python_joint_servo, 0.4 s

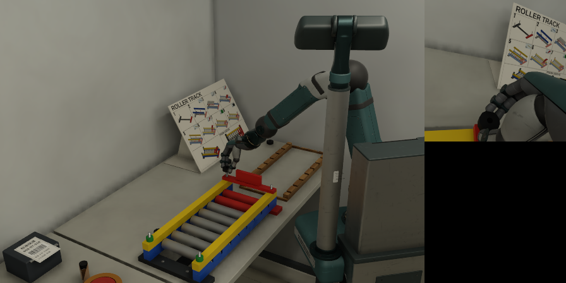R joints -39 9 125 2 31, 440 349 124, -6 35 -94, 97 26 3, 24, tips 15 28 124, 24 67 125, 7 67 125. Torso joints 499. Base. Camera -1142 654 955, 90 -14 -41, -17 -99 -2
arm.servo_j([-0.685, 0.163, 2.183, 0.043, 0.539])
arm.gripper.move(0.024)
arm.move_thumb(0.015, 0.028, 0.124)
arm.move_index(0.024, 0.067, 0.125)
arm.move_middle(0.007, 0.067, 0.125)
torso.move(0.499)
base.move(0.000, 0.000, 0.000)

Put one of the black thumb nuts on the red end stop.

arm.servo_j([-0.685, 0.179, 2.191, 0.017, 0.536])
arm.gripper.move(0.008)
arm.move_thumb(0.016, 0.040, 0.121)
arm.move_index(0.023, 0.060, 0.123)
arm.move_middle(0.006, 0.062, 0.124)
